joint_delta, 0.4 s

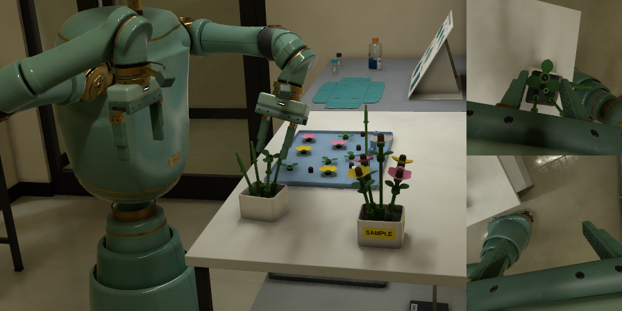R joints 161 87 -129 116 158 -141 85, 361 -441 1083, 0 0 -100, 0 -100 0, 110. L joints 98 -5 -87 59 135 -94 4, 497 -136 975, -20 -34 -92, -98 0 21, 48. Torso joints 285. Base. Camera 1047 -1427 1457, -42 84 -33, 90 42 -8

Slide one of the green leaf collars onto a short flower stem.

R500499500500499501499500 L495503499504495504498490 B500500500
